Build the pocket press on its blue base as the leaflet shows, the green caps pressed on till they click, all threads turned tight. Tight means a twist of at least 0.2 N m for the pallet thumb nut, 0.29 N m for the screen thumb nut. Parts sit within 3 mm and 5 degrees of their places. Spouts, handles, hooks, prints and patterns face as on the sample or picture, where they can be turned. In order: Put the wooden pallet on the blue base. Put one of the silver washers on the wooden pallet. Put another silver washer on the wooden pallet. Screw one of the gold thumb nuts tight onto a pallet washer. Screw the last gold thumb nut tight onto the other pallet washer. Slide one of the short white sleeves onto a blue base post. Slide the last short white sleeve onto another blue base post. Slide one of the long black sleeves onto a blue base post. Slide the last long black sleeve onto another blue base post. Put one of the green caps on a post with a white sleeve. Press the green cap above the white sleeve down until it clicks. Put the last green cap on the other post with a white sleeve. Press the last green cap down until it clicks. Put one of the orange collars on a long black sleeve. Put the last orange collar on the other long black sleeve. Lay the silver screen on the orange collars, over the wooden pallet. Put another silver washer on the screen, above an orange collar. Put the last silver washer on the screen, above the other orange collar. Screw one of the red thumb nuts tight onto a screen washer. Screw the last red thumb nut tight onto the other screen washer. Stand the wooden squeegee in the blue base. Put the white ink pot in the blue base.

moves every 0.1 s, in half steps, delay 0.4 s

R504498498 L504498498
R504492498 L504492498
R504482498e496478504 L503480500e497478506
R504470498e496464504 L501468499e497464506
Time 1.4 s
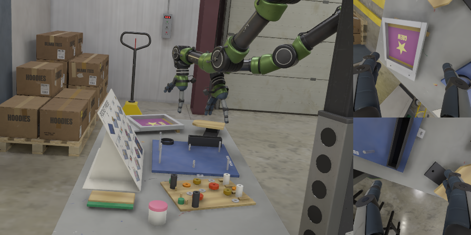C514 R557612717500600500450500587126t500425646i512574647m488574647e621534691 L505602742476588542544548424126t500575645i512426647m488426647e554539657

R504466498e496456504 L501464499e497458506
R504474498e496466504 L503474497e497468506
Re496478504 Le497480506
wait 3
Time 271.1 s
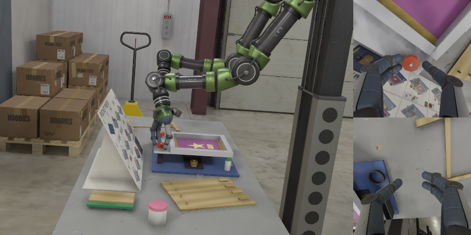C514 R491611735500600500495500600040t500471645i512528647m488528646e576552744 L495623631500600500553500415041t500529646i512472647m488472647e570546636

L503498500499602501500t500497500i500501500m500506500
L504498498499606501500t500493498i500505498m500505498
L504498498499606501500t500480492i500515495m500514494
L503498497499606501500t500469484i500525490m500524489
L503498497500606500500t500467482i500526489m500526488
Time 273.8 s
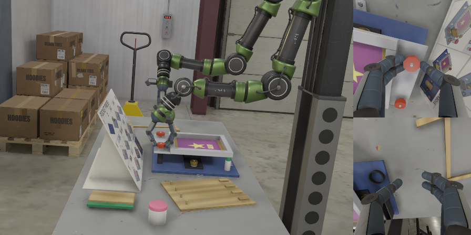C514 R491611735500600500495500600040t500471645i512528647m488528646e576552744 L495623632500600500402500481030t500524645i512477646m488477647e598557632

L504500501500464500500i500497500
L504500501500428500500
L503500503500400500500i500496501
L501500501500384500500i500495502
L500500500499380501500i500494502
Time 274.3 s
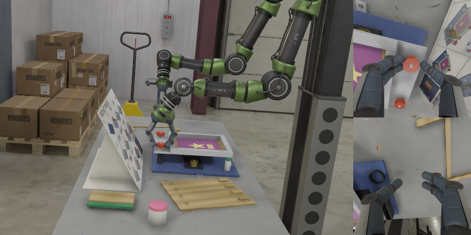C514 R490611735500600500495500600040t500471645i512528647m488528646e576552744 L495622631500600500402500480034t500525645i512475646m488475647e598557631

L501498499499378501500t500499500i500493502
L501498499499378501500
L501496499497382500500
L501496499497414500500t500501500i500502500m500498501
L501496499497448500500i500504499
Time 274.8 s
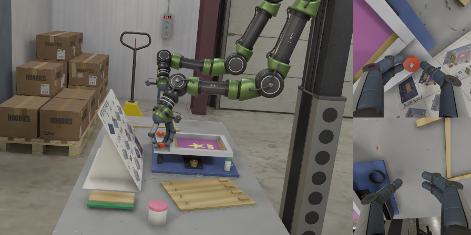C514 R490611735500600500495500600040t500471645i512528647m488528646e576552744 L495623632501600501436501424034t500526645i512475646m488476646e592556634

Lm500498500
hold
Lt500501500
hold
Lt500497500i500503500m500504500
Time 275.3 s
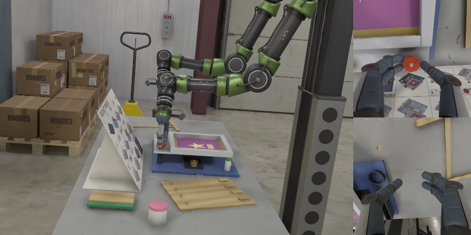C514 R490611735500600500495500600040t500471645i512528647m488528646e576552744 L495623631500600500491500400036t500526645i512473647m488474647e582552636

L500500500i500504500
L500500500500504500500i500504500m500504500
L500500500500516500500t500501500i500504500m500504500
L500500500500532500500i500499500m500504500
L500500500500554500500i500499500m500499500
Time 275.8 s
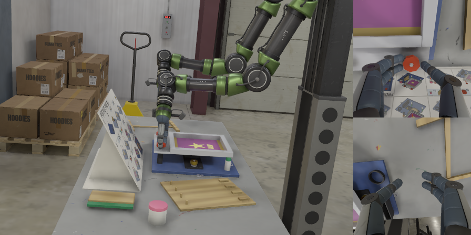C514 R491611735500600500495500600040t500471645i512528647m488528646e576552744 L495622631500600500493500400034t500525645i512475646m488475646e581552636

L501498499500570500500t500487496i500509497m500508497
L503498497500580500500t500477491i500518494m500516494
L503498497501584501500t500478491i500519494m500517494
L504498498501586501500i500520494
L504496498500584503500t500477490i500523492m500517494
